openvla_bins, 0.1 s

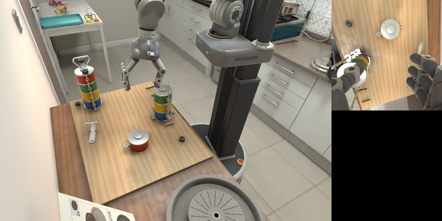R -94 -112 834, -15 85 51, -96 0 -28, 98, tips 0 -62 176, 30 59 179, 0 59 178, -30 60 178. Base. Camera 701, 1 -77 -64

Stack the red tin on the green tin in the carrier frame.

125 136 125 121 137 137 165 128 128 128 128 128 128 128 128 128 128 128 128 128 128 128
